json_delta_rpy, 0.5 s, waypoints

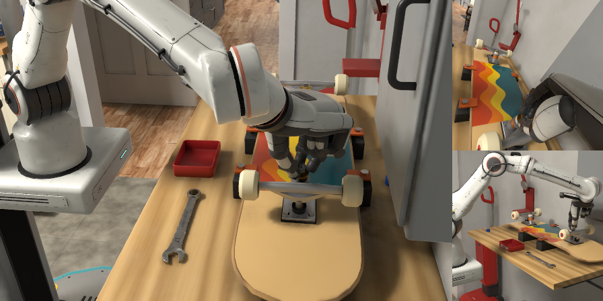R 642 -199 141, 5 24 -97, 62 75 22, 8, tips 23 52 176, 34 79 177, 9 82 178, -14 60 79, -31 59 72. Base. Camera 647 -903 573, -16 85 -50, 99 16 -4

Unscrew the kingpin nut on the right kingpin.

{"arm": {"position": {"x": 1.5, "y": -0.2, "z": 1.0}, "rotation": {"roll": -0.5, "pitch": -4.7, "yaw": 25.8}, "grip": 0.00, "thumb": {"thumb_x": -0.9, "thumb_y": 19.0, "thumb_z": -7.0}, "index": {"index_x": -2.0, "index_y": -7.9, "index_z": -3.2}, "middle": {"middle_x": -1.0, "middle_y": -10.0, "middle_z": -5.0}, "ring": {"ring_x": -0.3, "ring_y": 0.4, "ring_z": -0.2}, "little": {"little_x": 0.7, "little_y": 0.0, "little_z": -0.2}}}
